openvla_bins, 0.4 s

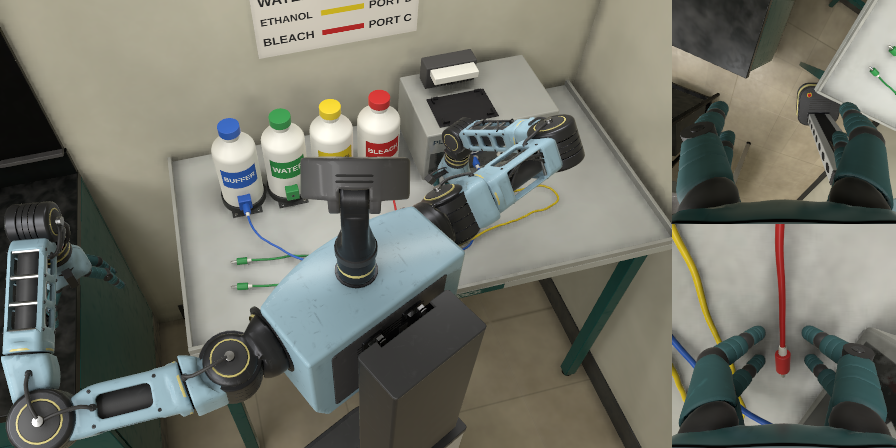R 303 -76 1696, 3 61 79, -54 -66 53, 37, tips 19 -27 132, 19 26 131, -19 32 132, -19 -30 132. L -470 134 1190, 4 61 79, 79 -51 35, 112, tips 19 66 131, 19 -66 131, -19 -66 131, -19 66 131. Base. Camera 1325, -4 -61 -79

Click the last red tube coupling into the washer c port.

128 128 128 128 128 128 81 128 129 128 128 128 128 128 124 128 128 132 127 128 128 128 128 128 128 255 128 128 128 128 128 128 128 128 128 128 128 128 128 128 128
